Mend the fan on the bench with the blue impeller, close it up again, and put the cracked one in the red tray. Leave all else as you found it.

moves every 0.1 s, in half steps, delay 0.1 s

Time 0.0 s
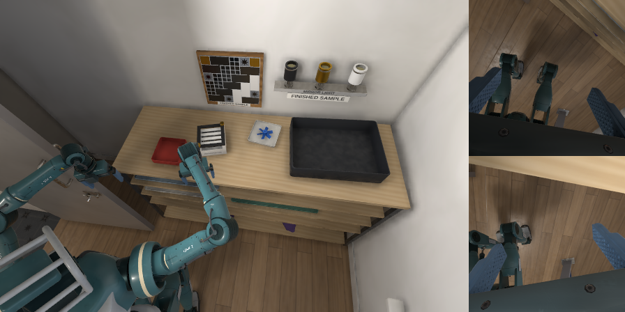C556 R443722369500600501597500523110e475684303 L350707359500600500597500522110e295666311

hold
R500496500 L500496500
R500484500e500484500 L500484500e500484500
R500468500e500468500 L500468500e500468500
R500454500e500456500 L500454500e500456500
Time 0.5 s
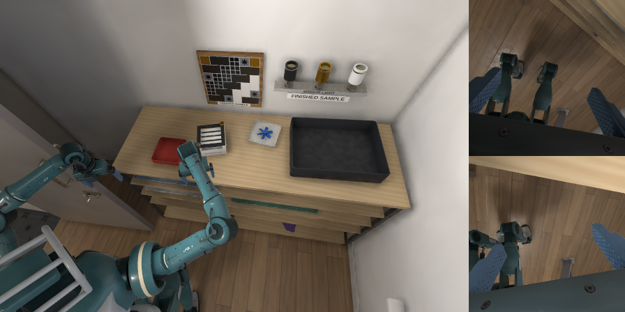C556 R443720369500600500597500523110e475683303 L350704360500600500597500522110e295665311

R500446500e498450500 L500446500e504454499
R500448500e498450500 L500448500e504454499
R500454500e500456500 L500454498e500456500
R500456500e500456500 L500456500e500458500
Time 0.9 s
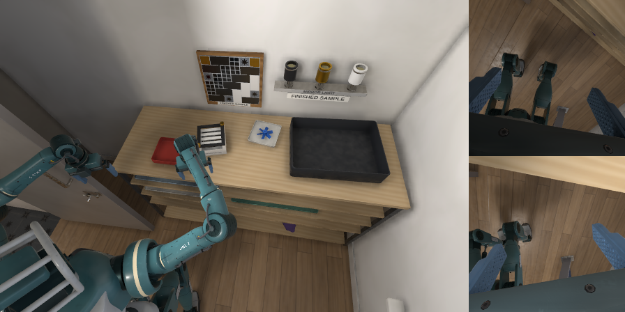C556 R443709369500600501597500523110e475673303 L350694359500600500597500522110e296656311

R500458500e500458500 L500458500e500458500
R500458500e500458500 L500460500e500458500
R500460500e502460500 L500460500e500458500
R500460500e500458500 L500460502e500458500
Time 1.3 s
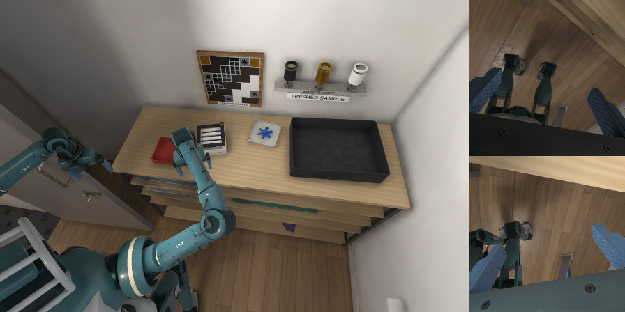C556 R443700369500600501597500523110e475665303 L350685359500600500597500522110e296647311

R500464500e502460500 L500464500e498458502
R500474500e504466501 L500474500e496462501
R500488500 L500488500e496478501
hold
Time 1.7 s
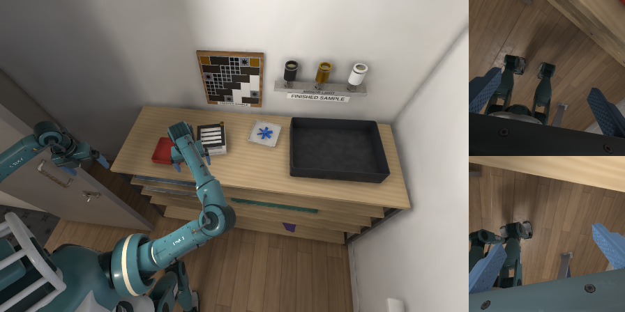C556 R443694369500600501597500523110e475656303 L350678359500600500597500522110e295638311

hold
hold
hold
hold
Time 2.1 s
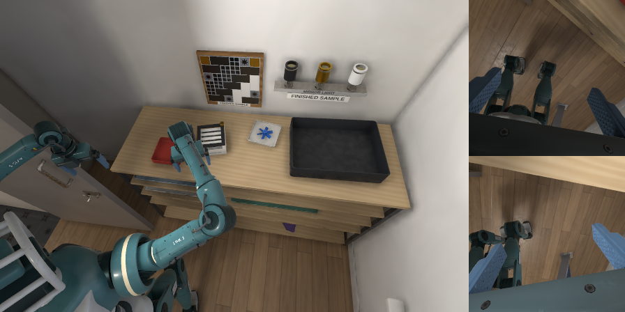C556 R443694369500600501597500523110e475656303 L350678359500600500597500522110e295638311

B501498498
B503496495
B505493491
B506489487
B508485482
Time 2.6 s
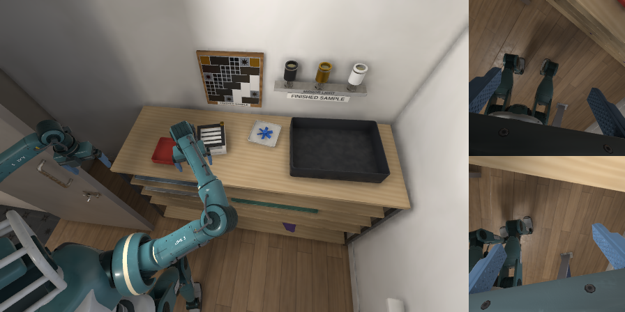C556 R446694369500600501598500521110e477656303 L353678361500600500598500521110e297638313

B510483478
B512480475
B514477472
B515474469
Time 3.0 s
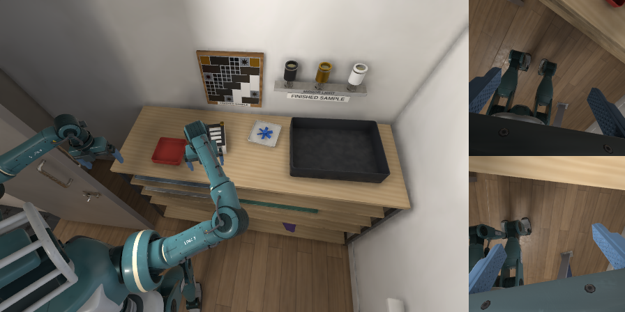C556 R458694369500600501599500516110e485656301 L365678366500600500599500515110e306638322

B516472466
B518470463
B519467460
B520465457
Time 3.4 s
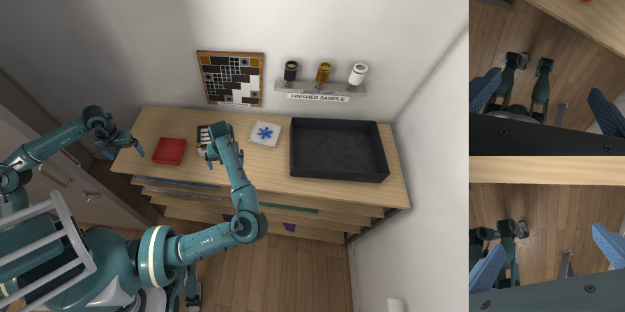C556 R479694368500600501600500506110e499656297 L385678374500600500600500506110e323638335

B521463455
B522462454
B522460452
B522459451
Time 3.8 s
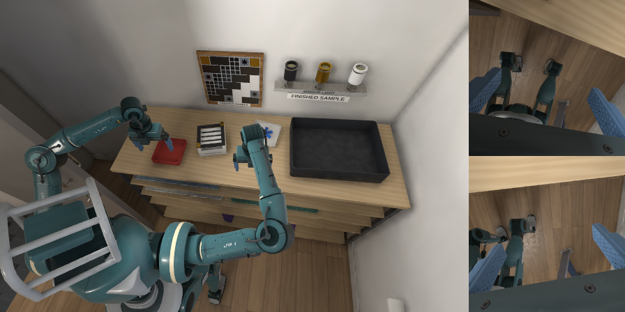C556 R505694363500600501600500493110e516656290 L413678381500600500600500493110e346638351

B523458449
B524458449
B524458449
B524458449
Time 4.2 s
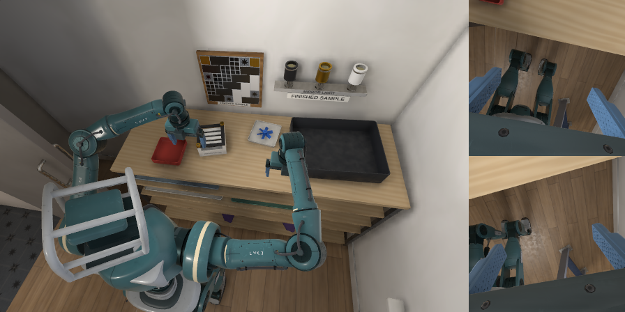C556 R534694353500600501598500479110e534656279 L446678384500600500598500478110e375638364

B523458448
B523458449
B523459450
R500500500 B523460452
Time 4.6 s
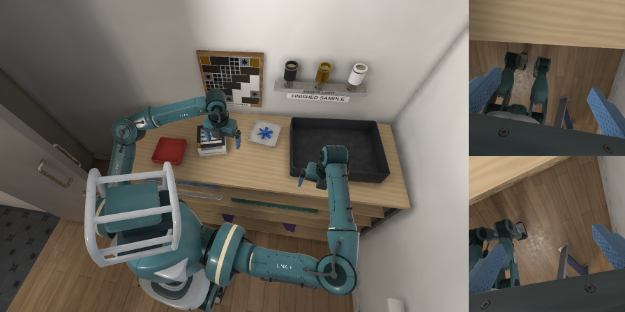C556 R562694339500600501593500464110e551656266 L479678383499600500593500464110e406638373

B522461453
B521462455
B520464456
B519466459
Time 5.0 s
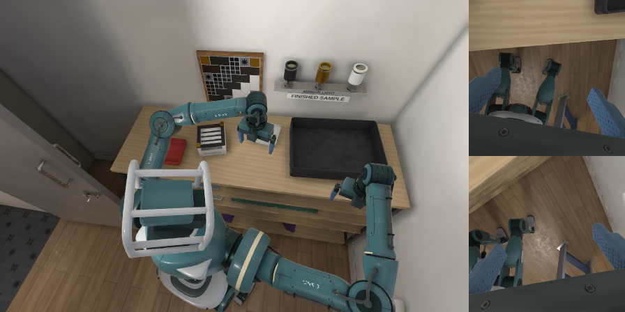C556 R585694322500600501588500452110e565656252 L510678377499600500588500452110e436638378

B518469461
B517471464
B516474467
B514476471
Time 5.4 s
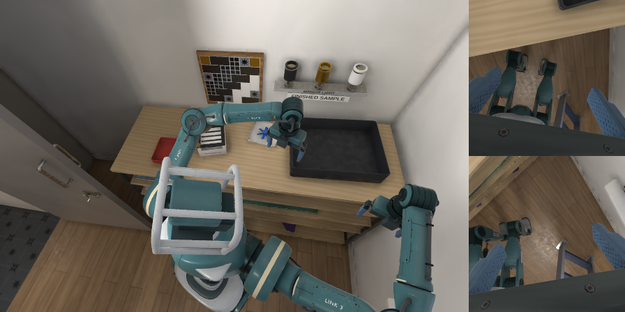C556 R603694306500600501582500442110e574656238 L534678369499600500581500442110e461638378

B513479474
B511481478
B509485481
B507488485
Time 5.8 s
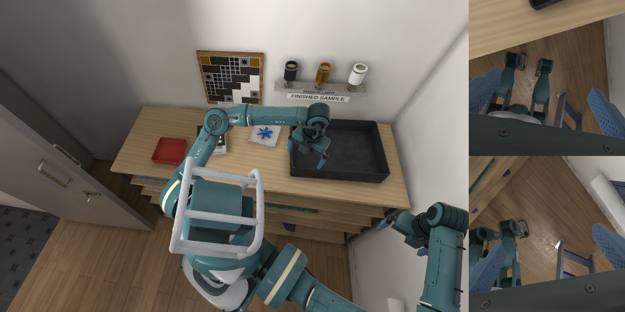C556 R614694294500600501577500436110e580656229 L550678362499600500577501436110e478638377

B505491489
B504494493
hold
hold
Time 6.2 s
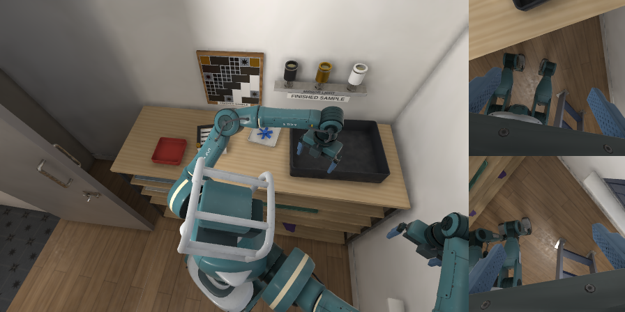C556 R619694288500600501575500433110e582656224 L557678359499600500574501433110e485638376

hold
hold
hold
hold
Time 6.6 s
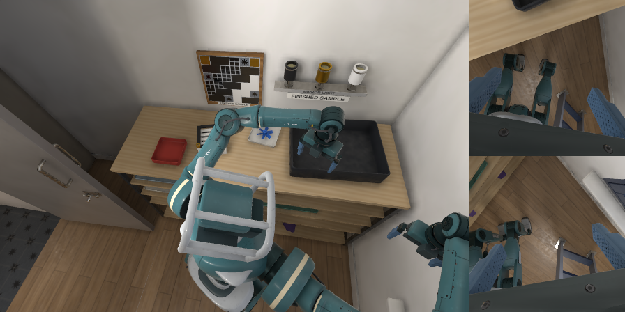C556 R618694288500600501575500433110e582656224 L557678359500600500574500433110e485638376

hold
L488496510
L476494527500500500460
L451494553500498500460
